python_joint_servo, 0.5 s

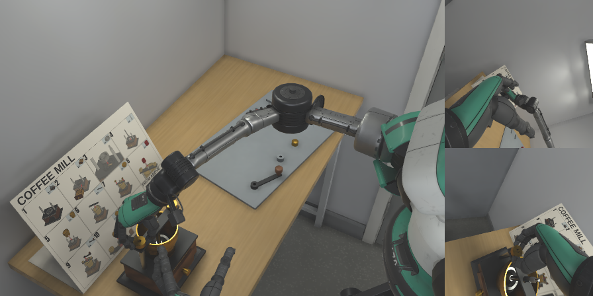R joints 93 37 -85 84 63 -63 42, 642 -118 190, 0 1 -100, 98 18 0, 20, tips 13 29 124, 24 64 125, 6 63 124, -10 40 59, -21 40 54. L joints 27 23 -5 121 79 -50 71, 498 56 396, -4 -98 17, -99 6 12, 96, tips 15 12 123, 21 -106 124, 4 -106 125, -13 -107 122, -28 -104 102. Torso joints 249. Base. Camera 448 534 1096, 1 -73 -69, -100 -1 0
right.servo_j([1.628, 0.639, -1.490, 1.460, 1.107, -1.095, 0.732])
right.gripper.move(0.020)
right.move_thumb(0.013, 0.029, 0.124)
right.move_index(0.024, 0.064, 0.125)
right.move_middle(0.006, 0.063, 0.124)
right.move_ring(-0.010, 0.040, 0.059)
right.move_little(-0.021, 0.040, 0.054)
left.servo_j([0.473, 0.397, -0.090, 2.105, 1.382, -0.881, 1.243])
left.gripper.move(0.096)
left.move_thumb(0.015, 0.012, 0.123)
left.move_index(0.021, -0.106, 0.124)
left.move_middle(0.004, -0.106, 0.125)
left.move_ring(-0.013, -0.107, 0.122)
left.move_little(-0.028, -0.104, 0.102)
torso.move(0.249)
base.move(0.000, 0.000, 0.000)

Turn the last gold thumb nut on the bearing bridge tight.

right.servo_j([1.655, 0.270, -1.518, 1.135, 0.890, -1.727, 1.743])
right.gripper.move(0.006)
right.move_thumb(0.019, 0.041, 0.121)
right.move_index(0.023, 0.058, 0.123)
right.move_middle(0.006, 0.060, 0.123)
right.move_ring(-0.010, 0.042, 0.056)
right.move_little(-0.021, 0.041, 0.051)
left.servo_j([0.474, 0.397, -0.089, 2.103, 1.385, -0.881, 1.241])
